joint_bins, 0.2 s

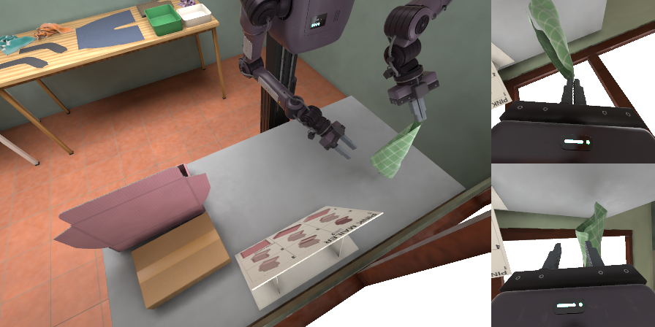R joints -26 -4 -11 109 -15 -22 -12, 466 -28 169, 79 43 -43, -49 87 -1, 46. L joints 110 15 -111 105 -83 -25 160, 549 82 373, 63 22 -75, 19 89 41, 2. Torso joints 871. Base. Camera 774 -606 885, -52 22 -83, 45 89 -4

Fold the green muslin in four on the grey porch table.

127 130 115 127 150 133 126 106 128 129 128 129 128 127 128 0 128 128 128 128
